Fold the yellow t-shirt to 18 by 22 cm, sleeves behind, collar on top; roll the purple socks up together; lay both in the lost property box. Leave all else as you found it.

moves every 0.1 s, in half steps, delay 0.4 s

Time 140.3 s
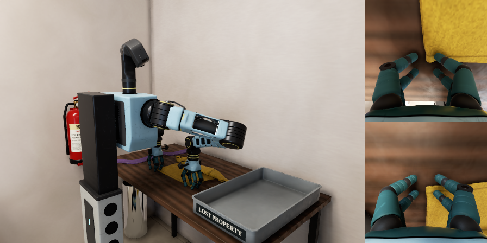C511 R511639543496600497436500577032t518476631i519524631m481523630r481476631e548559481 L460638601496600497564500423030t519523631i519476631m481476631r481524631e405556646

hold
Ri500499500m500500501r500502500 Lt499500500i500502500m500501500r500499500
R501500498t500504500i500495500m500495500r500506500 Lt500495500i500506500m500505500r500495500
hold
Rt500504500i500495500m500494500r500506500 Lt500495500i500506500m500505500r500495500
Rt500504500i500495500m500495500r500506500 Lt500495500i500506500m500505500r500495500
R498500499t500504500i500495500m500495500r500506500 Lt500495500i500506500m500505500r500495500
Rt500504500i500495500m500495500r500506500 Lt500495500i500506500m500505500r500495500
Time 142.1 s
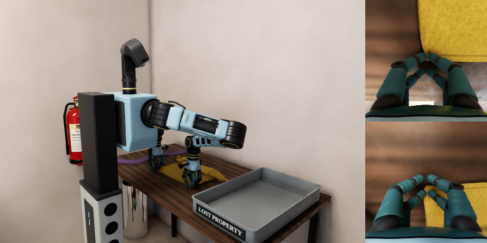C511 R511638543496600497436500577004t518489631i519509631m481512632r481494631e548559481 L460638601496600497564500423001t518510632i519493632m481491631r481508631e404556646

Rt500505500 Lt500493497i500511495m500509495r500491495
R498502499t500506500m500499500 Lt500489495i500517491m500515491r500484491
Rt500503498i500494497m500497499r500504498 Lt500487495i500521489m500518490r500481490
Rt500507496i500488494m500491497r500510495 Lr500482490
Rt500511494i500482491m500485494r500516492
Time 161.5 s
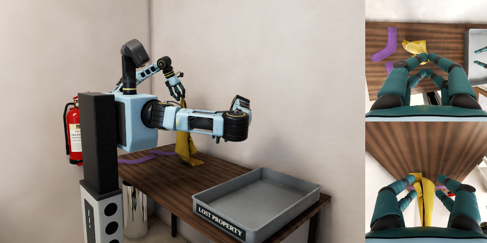C511 R548581556467584543418497443041t518471631i519528631m481528631r481472631e544545459 L496536620540591512558484420000t518510631i519495632m481495631r481505631e411518643

R492516473496500495500 L491522451492500509500
R492516473496500495500 L491524451492500509500
R491514474495500497500 L491522451492500509500
R491514474495500497500 L492524449492500509500
R490514476495500497500 L492522449492500509500
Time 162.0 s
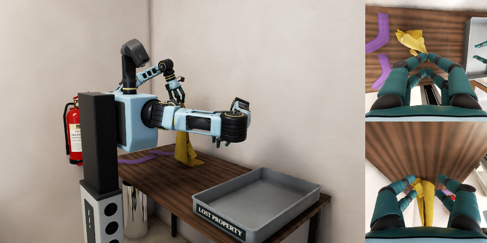C511 R547585549470587539418497442041t518471631i519528631m481528631r481472631e542545454 L495542610533594505559483421000t518510631i519495632m481495631r481505631e415518642

R490514476 L490522448494500510500
R492514477495500497500 L489522450494500510500
R490514476 L489522450495500509500
R490514476495500497500 L491522451493500508500
R490514478 L489522450493500508500
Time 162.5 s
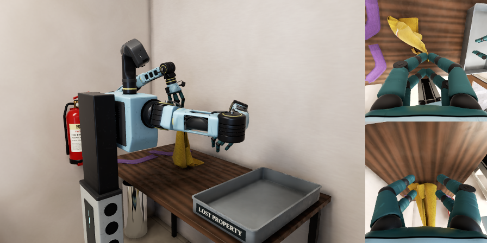C511 R546589543472589536418498442041t518471631i519528631m481528631r481472631e539544450 L494547599526597500561484422000t518510631i519495632m481495631r481505631e421518641

R489514480496498495500 L489522450492500509500
R490514481 L489522450494500510500e528494486
R490512481495500497500 L490520448494500510500
R490512481497500498500 L489520450495500509500
R488512481497500498500 L489520450493500508500
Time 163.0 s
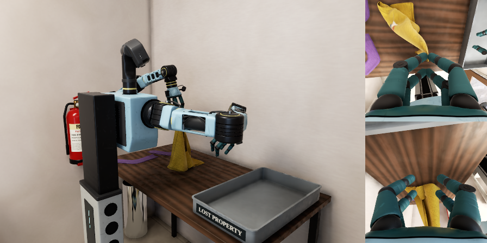C511 R545592538474591533418497443041t518471631i519528631m481528631r481472631e537544446 L492552587519598496562485423000t518510631i519495632m481495631r481505631e427518639

R487512483497500498500 L488520452493500508500
R489510487497500498500 L490516460494500506500
R492508491497500498500 L492512473497500505500
L494506485
L495502493497500501500
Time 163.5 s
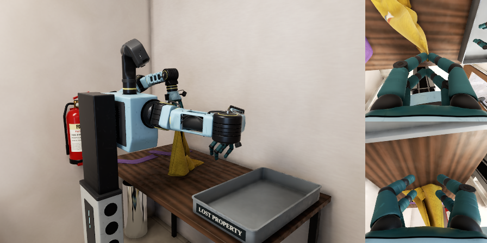C511 R543595534476592531418498442041t518471631i519528631m481528631r481472631e534543443 L491557576512599492563486424000t518510631i519495632m481495631r481505631e434517636

hold
L496498500
hold
R497498501 L497498501
hold
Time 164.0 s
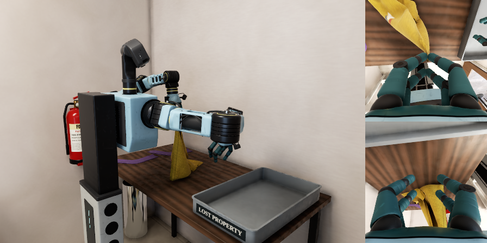C511 R542597532477593529418498442041t518471631i519528631m481528631r481472631e533543442 L490560570508599490564487424000t518510631i519495632m481495631r481505631e437517635

R496498502
L496498502
hold
hold
hold
hold
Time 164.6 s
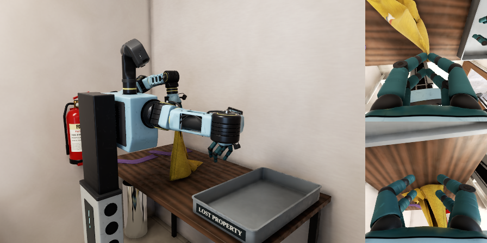C511 R542597532477593529418497442041t518471631i519528631m481528631r481472631e533543442 L490560570509599489564486424000t518510631i519495632m481495631r481505631e437517635

hold
R493500501498506499500t500495500i500505500m500506500r500494500 L493508505
R490500501496512500500t500493500i500507500m500508500r500492500 L488516509
R486502501490522501500m500507500r500493500 L481528517499500497500
R480504503487530502500 L476534523498500496500
R477506503486534504500 L472538530498500496500
R477506503486534504500 L469538531497500498500
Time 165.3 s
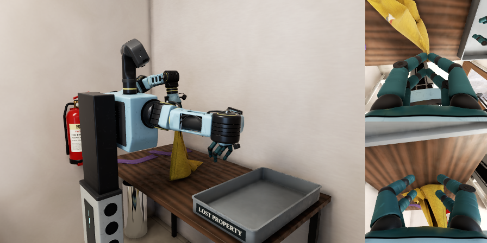C511 R542597532477593529418497443042t518471631i519529631m481529631r481471631e533543442 L490560570509599489564486424000t518511631i519495632m481495631r481505631e437517635

R477506503487532502500 L468536532
R477508503487530502500 L467534534498500499500
R477508503490530501500 L466530536
R476508505490528501500 L465528538498500499500
R475508507491528500500 L465526538
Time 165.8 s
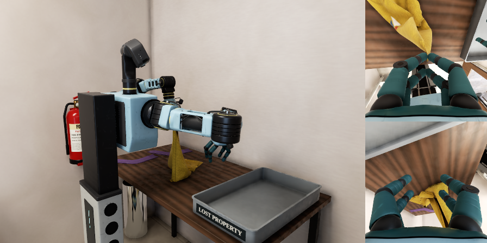C511 R538598532481595525408492462054t518465631i519535631m481535631r481465631e534543443 L485567575511599487563483424000t518511631i519495632m481495631r481505631e430522640

R477510508490528501500 L465524538
R478510506490528501500 L465524538500500500500
R478510506490526501500 L464524539
R476510505489526499500 L464524539499500497500
R476510505489526499500 L465524538e432516503
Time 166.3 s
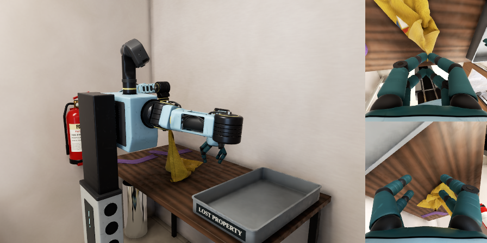C511 R534600533486597521402489485054t518465631i519535631m481535631r481465631e536544445 L478574583512598486563482425000t518511631i519495632m481495631r481505631e418528645

R478508506490528501500e515502522 L465524538e434514499
R478508506490528501500 L466526536500500500500
R479508504491528500500 L466528536
R477508503491528500500 L469530535
R477508503493526501500 L471530534500500500500
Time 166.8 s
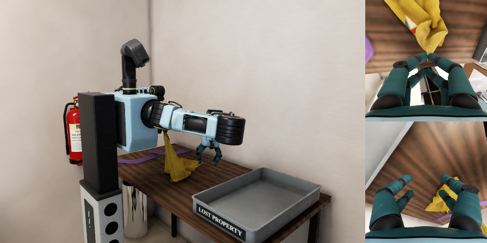C511 R529603534490598516401489506054t518465631i519535631m481535631r481465631e538546449 L471579591513598485563480425000t518511631i519495632m481495631r481505631e404533647

R480508503494522499500 L480522523
R486506501497514498500
R493502501498508499500
hold
hold
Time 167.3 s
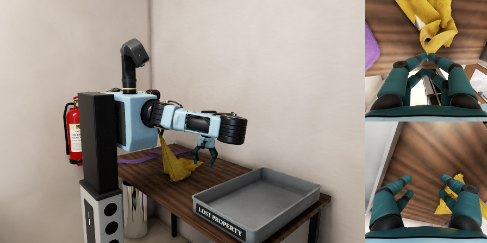C511 R525605535493599511405490528054t518465631i519535631m481535631r481465631e541547454 L464586599513598484563480425000t518511631i519495632m481495631r481505631e390537645

hold
hold
hold
R499500497
L499498497
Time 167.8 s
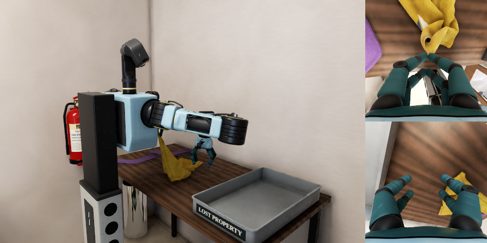C511 R523606536494599510407491535054t518465631i519535631m481535631r481465631e542548455 L463587601513598484563480425000t518511631i519495632m481495631r481505631e388538645

R498500496
hold
Li500527483
hold
L498500499
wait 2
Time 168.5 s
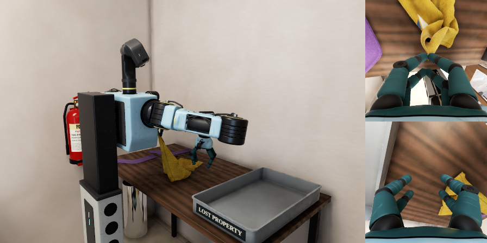C511 R523606535494599510407491535054t518465631i519535631m481535631r481465631e542548455 L463587601513598484563480425000t518511631i519495632m481495631r481505631e388538645

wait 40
R490500506498504499500t500505500i500495500m500495500r500505500 L500502500499500502500
R480504514496510500500 L501508503
R465508526493518501500t500505500i500495500m500495500r500505500 L503514506496500502500
R454512536490524501500t500501500i500499500m500499500r500502500 L506518510
R448516539490528501500t500506499i500492499m500492499r500508499 L507520511496500502500
R447518541490530501500t500502500i500497500m500497500r500503500 L507522511498500503500
R447522541490530501500t500507498i500491498m500491498r500509498 L507524511498500503500
R448524539488530500500t500499500i500501500m500501500r500499500e513524590 L507526511498500503500
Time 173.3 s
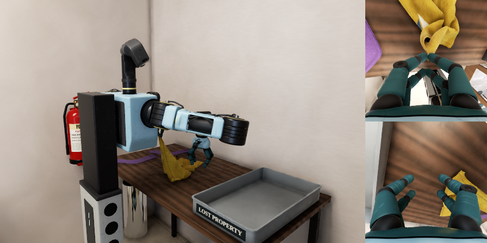C511 R520607538494600507409492541045t518469631i519531631m481531631r481469631e544549459 L464589602512598483563479425000t518511631i519495632m481495631r481505631e388538645

R448526539488530500500t500499500 L507526511496500502500
R449526538488530500500 L506528513496500502500
R449528538493528501500 L506528513
R451530534496524502500 L505528512
R453534533499522502500 L505528512499500502500
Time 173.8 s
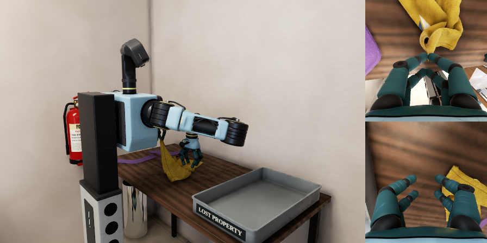C511 R508612547495600499421496561035t518474630i519525630m481525630r481475631e548556479 L465594604509598481564480426000t518511631i519495632m481495631r481505631e390540645

R454538532499520502500 L504530514
R456540533499520502500 L504530514
R457542531501520503500 L504532514
R458544529501520503500 L501532514
R462544527501518503500 L501532514500498500500
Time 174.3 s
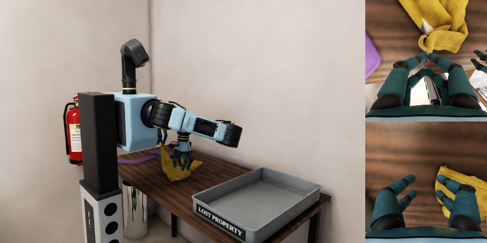C511 R498619555494600495435500576039t518472631i519528631m481528631r481472631e547562495 L467601608507597479564479426000t518511631i519495632m481495631r481505631e391542645

R469536522499514502500 L500524512
R478526515500510500500 L501518507
R487516506502506501500 L501510503500500500500
R493506501502504501500
hold
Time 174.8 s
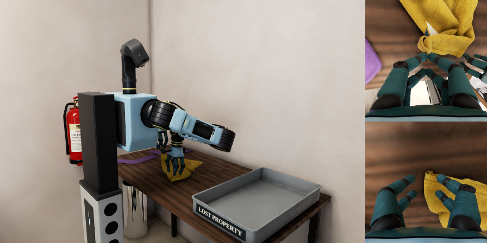C511 R488628562491599494447500585039t518472631i519528631m481528631r481472631e542569505 L468608611507597478564479426000t518511631i519495632m481495631r481505631e391545645

hold
hold
hold
hold
R501500498 L500498496
hold
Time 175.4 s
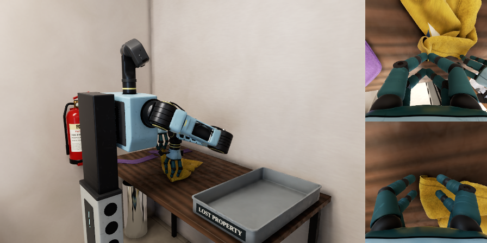C511 R486631564491599495450500587039t518472631i519528631m481528631r481472631e540572508 L468610612507597478564479426000t518511631i519495632m481495631r481505631e391545645

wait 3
R499502497
R499508497
R499512497
R499512497
R499512497
R499512497
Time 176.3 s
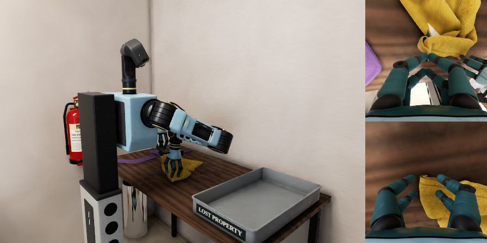C511 R486631564491599495450500587039t518472631i519528631m481528631r481472631e540572507 L468610612507597478564479426000t518511631i519495632m481495631r481505631e391545645

R499512497
R499512497
R499512497
R499512497
R499512497
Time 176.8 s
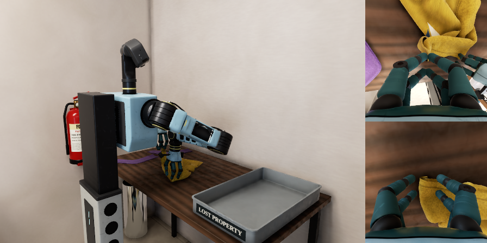C511 R486634564491599495450500587039t518472631i519528631m481528631r481472631e539573507 L468610612507597478564479426000t518510631i519495632m481495631r481505631e391545645

R499512497
R499512497
R499512497
R498512496
R498512496
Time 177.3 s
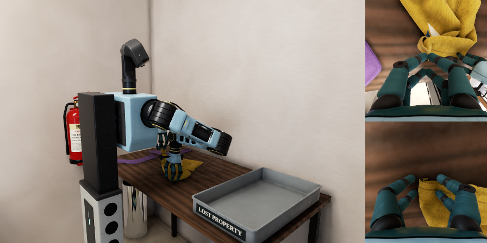C511 R486637563491599495450500587039t518472631i519528631m481528631r481472631e539574507 L468610612507597478564479426000t518510631i519495632m481495631r481505631e391545645

R499498497
hold
hold
Rm500500501
hold
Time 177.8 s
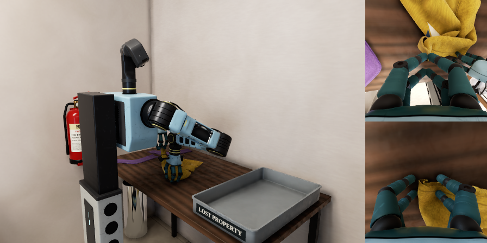C511 R486638564491599495450499587039t518472631i519528631m481528630r481472631e539575507 L468610612507597478564479426000t518510631i519495632m481495631r481505631e391545645

hold
Rt500505500i500495500m500495500r500505500
hold
Rm500495500r500505500
Rt500505500i500496500m500495500r500505500
Rt500505500i500496500m500495500r500505500
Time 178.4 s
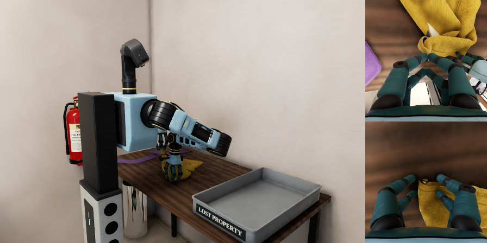C511 R486638564491599495450500587039t518472631i519528631m481528631r481472631e539575507 L468610612507597478564479426000t518510631i519495632m481495631r481505631e391545645

Ri500496500m500495500r500505500
Rt500505500i500496500m500495500r500505500
Rt500505500i500496500m500495500r500505500
Ri500496500m500495500r500505500
Rt500505500i500496500m500495500r500505500
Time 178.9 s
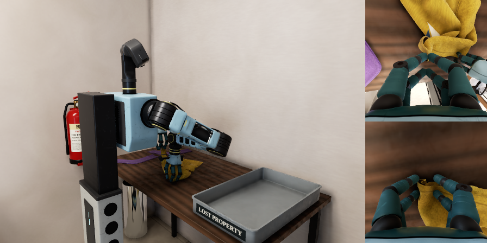C511 R486638564491599495450500587025t518480631i519521631m481522631r481479631e539575507 L468610612507597478564479426000t518510631i519495632m481495631r481505631e391545645

R500502496t500505500i500496500m500495500r500505500
Rt500505500i500496500m500495500r500505500
Rt500505500i500501500m500495500r500505500
R499504497t500505500m500495500r500505500
Rt500505500m500495500r500505500
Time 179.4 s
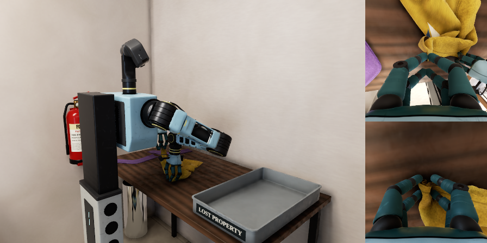C511 R486638564491599495450500587013t518487631i519516631m481516631r481486631e539575507 L468610612507597478564479426000t518510631i519495632m481495631r481505631e391545645

Rt500505500m500495500r500506500
Rt500505500m500500499r500506499
Rt500505500r500507499
Rr500508499
hold
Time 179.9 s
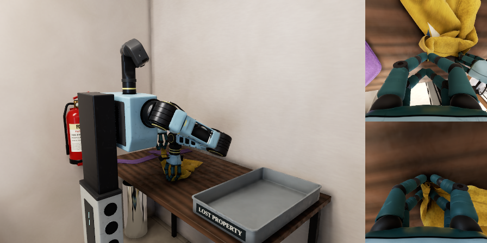C511 R486638564491599495450500587005t518494631i519516631m481512631r481491632e539575507 L468610612507597478564479426000t518510631i519495632m481495631r481505631e391545645

Rt500503498i500494498m500494498r500507496
Rt500509495i500485494m500484494r500516491
Rt500514492i500477490m500475489r500523486
Rt500513492i500478490m500475488r500524485
hold
R499504497
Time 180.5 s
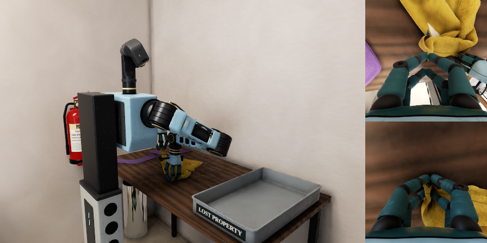C511 R486638563491599495450500587000t518500631i519516631m481514631r481495632e539575507 L468610612507597478564479426000t518510631i519495632m481495631r481505631e391545645

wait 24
R505496496500498500500 L502498497
R509488496501496498500 L502496497503500499500
R519472495503492499500 L505492496504500498500
R524460495505490498500 L506490494505500498500
R526452494505490498500t500510494i500483492m500479490r500521488 L508488493506500497500
R528452495505490498500t500509495i500485493m500481491r500519489 L508488493
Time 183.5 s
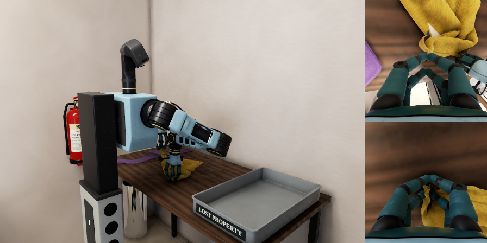C511 R486638563491599495450500587000t518502629i519512630m481512631r481496631e539575507 L468610612507597478564479426000t518510631i519495632m481495631r481505631e391545645

R530452496505490498500t500510494i500482492m500479490r500521488 L509486496505500496500
R529452498505490498500t500512493i500480491m500477489r500523486 L508484498506500497500
R528452500505490498500i500479490m500476488r500524485 L508484498
R528450500505490498500t500508495i500486494m500483492r500517490 L508482498505500498500
R528450500505490498500t500504498i500492497m500489496r500512494 L508482498505502496500
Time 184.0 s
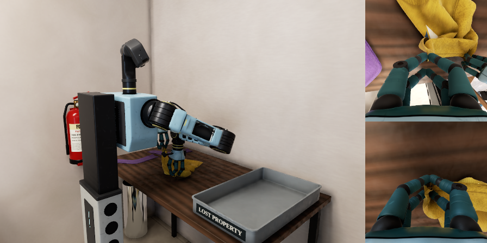C511 R491630563492600498444497583000t518502629i519513630m481512631r481495631e542570503 L469608611509598482564481426000t518510631i519495632m481495631r481505631e393545646

R527450501505490498500 L509480500505502496500
R526452503505494498500 L509480500505500496500
R525452505506498497500 L508478502505500496500
R527452506508500498500 L508478502505500496500
R527452506508500498500 L508476502505500496500
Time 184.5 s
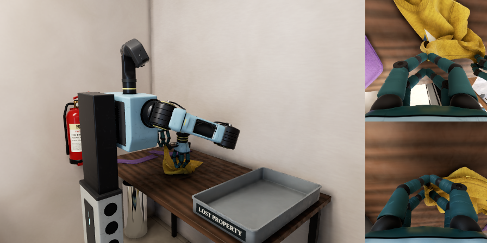C511 R498619563493600502438494578000t518501630i519513630m481512631r481495631e545564499 L472605611511598485563482425000t518510631i519495632m481495631r481505631e394544646

R526452508508500498500 L508472502
R527452509507500495500t500506497i500490496m500487495r500513493 L510470503503500495500
R526452510507500495500i500492497m500488496r500512494 L509470505503500495500
R526452510508500498500 L509470505505500496500
R526452508508500498500 L510468506505500496500
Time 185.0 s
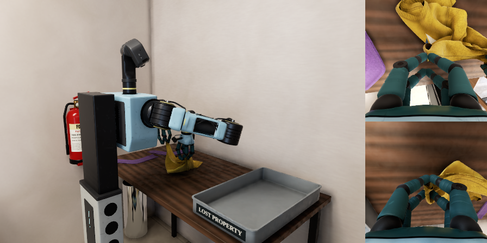C511 R504609565494600507436491576000t518501630i519513630m481512631r481495631e548559496 L474600612514598489563483424000t518510631i519495632m481495631r481505631e395543646

R527452509508500498500e506474490 L512466507505500496500
R527452509507498495500 L512464507503500495500
R526452510507500495500 L510464506503500495500
R525452509506500497500 L510464506503500495500
R525452509508500498500 L512464507505500496500
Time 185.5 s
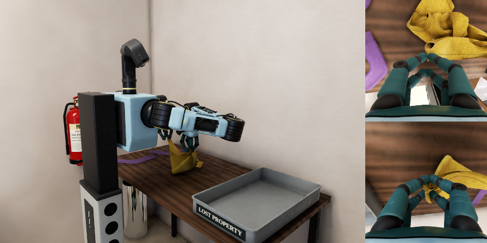C511 R510598568496599513436487576000t518501630i519513630m481512631r481495631e549555494 L476593614517598492562483424000t518510631i519495632m481495631r481505631e395541646

R525450509509500496500 L515462506505500496500
R526450508509500496500 L515460506505500496500
R524450507507500495500 L515460506506500494500
R524450507507500492500 L516458509507500492500
R526452508507500492500 L517456510507500492500
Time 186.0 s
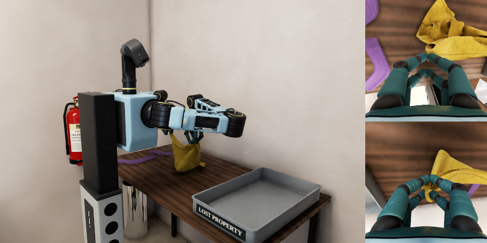C511 R516588570498598518435485575000t518501630i519513630m481512631r481495631e550550493 L479586616520598494561483423000t518510631i519495632m481495631r481505631e396539646

R526452508508500491500 L519454511507500492500e512480500
R524452507507500492500 L520452509507500492500e514478499
R524450507507500492500 L522450510507500492500e514478499
R522452506507500492500 L522450510507500492500
R522452506508500491500 L522450510506500490500
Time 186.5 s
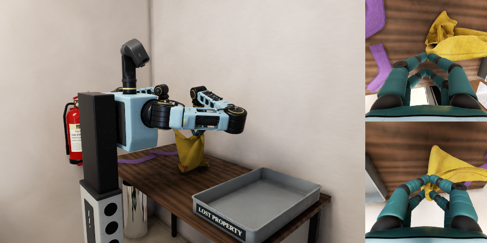C511 R521577573502597524434483573000t518501630i519513630m481512631r481495631e550545492 L483577618524597498561483422000t518510631i519495632m481495631r481505631e399536647

R522454506506500490500 L520450509506500490500
R521452507505500491500 L520450509507500492500
R521452507507500492500 L520450509507500492500
R521452507507500492500 L522450510507500492500
R519450506507500492500 L520448509507500492500
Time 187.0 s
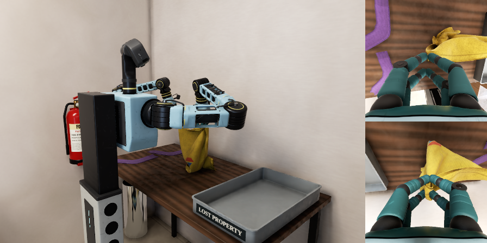C511 R527567575508595529433483573000t518501630i519513630m481512631r481495631e550541492 L488566621530595503560483422000t518510631i519495632m481495631r481505631e402531646

R518448508507500492500 L517448510507500492500
R516448509507500492500 L516446509507500492500
R516448509507500492500e496472507 L516448509507500492500
R516448509507500492500 L516448509504500493500
R517448507507500492500 L516446509504500493500
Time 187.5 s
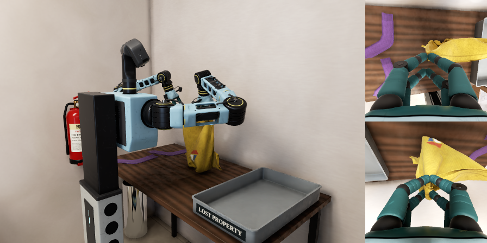C511 R532556577513593533432484572000t518501630i519513630m481512631r481495631e550537494 L493555624535593507559484421000t518510631i519495632m481495631r481505631e405528646

R517448507506500494500 L516446509506500494500
R517446507506500494500 L517448507507500492500e514474492
R514446508506500494500 L514448508507500492500
R514446508507502492500 L514446508507498492500
R512446507505502491500 L512446507506498494500
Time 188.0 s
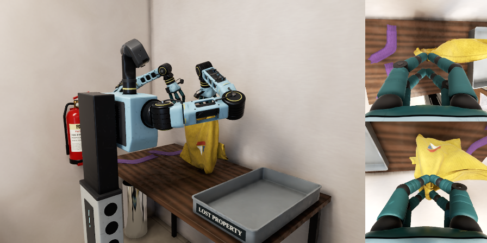C511 R536545579518591538431484571000t518501630i519513630m481512631r481495631e549531495 L497544627540591511558484420000t519510631i519495632m481495631r481505631e409524645

R511448509504500493500 L512448507506500494500
R508456507503500495500 L510458506503500495500
R507468504505500496500 L507468504503500495500
R502482501 L502480501
hold
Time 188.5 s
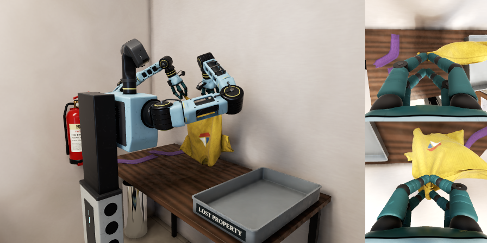C511 R540533582522589541431485571000t518501630i519513630m481512631r481495631e548526498 L500532629544589515558485420000t519510631i519495632m481495631r481505631e412519643

hold
R499498497m500488495
hold
hold
L499500497
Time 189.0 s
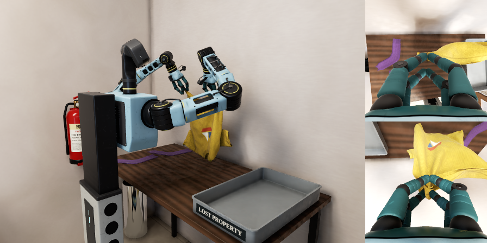C511 R542527583524587543430485570000t518501630i519513630m481512631r481495631e547523500 L502526630546587516557485419000t519510631i519495632m481495631r481505631e414516642

hold
hold
hold
hold
hold
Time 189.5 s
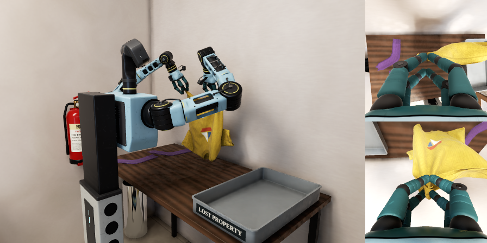C511 R542527583525587543431485570000t518501630i519513630m481512631r481495631e547523499 L502526630547587516557485419000t519510631i519495632m481495631r481505631e414516642

hold
hold
hold
hold
hold
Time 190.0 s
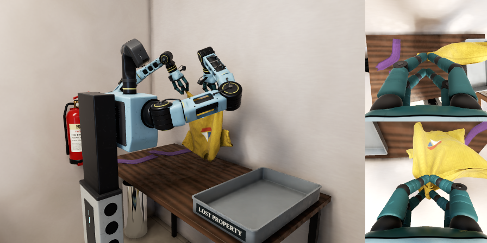C511 R542527583525587543431485570000t518501630i519513630m481512631r481495631e547523499 L502526630547587516557485419000t519510631i519495632m481495631r481505631e414516642

hold
hold
hold
hold
hold
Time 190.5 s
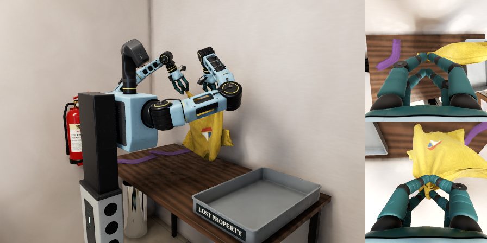C511 R542527583525587543431485570000t518501630i519513630m481512631r481495631e547523499 L502526630547587516557485419000t519510631i519495632m481495631r481505631e414516642

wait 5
R508498507 L508498507
R522498515501500498500 L520498518501500498500
R539500529502500497500 L535500531502500497500
R553500537503500495500 L548500541505500496500
R559500542505500496500i500490496m500487494r500513493 L554500547506500494500
